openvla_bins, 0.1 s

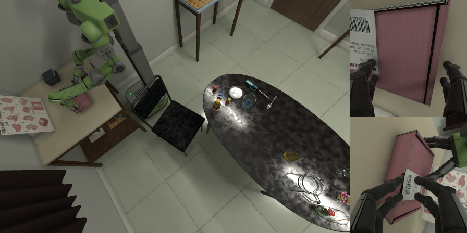R -826 -265 1261, -27 87 42, -38 30 -87, 22, tips 19 -19 147, 18 19 147, -18 19 146, -18 -19 147. L -856 -108 1257, -12 9 99, 61 79 0, 126, tips 19 74 147, 18 -71 148, -18 -72 148, -18 74 146. Base. Camera 1092, -13 -34 -93

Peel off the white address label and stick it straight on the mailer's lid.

128 128 128 128 128 128 44 128 128 128 128 128 128 128 128 128 128 128 128 129 125 120 128 129 129 226 128 128 128 128 128 128 128 128 128 128 128 128 128 128 128
